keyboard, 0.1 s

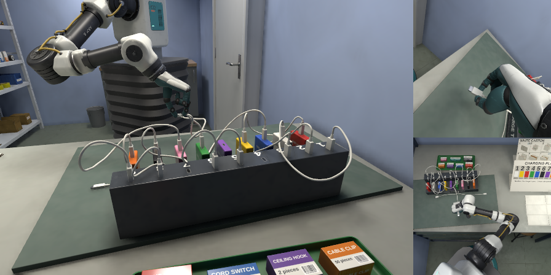R -93 226 741, 2 100 -5, 95 -1 32, 3, tips 16 36 123, 16 62 124, 7 45 62, -10 43 56, -22 42 51. Base. Camera 347, -1 39 92, 100 2 0

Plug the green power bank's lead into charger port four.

> a1 w3 x3
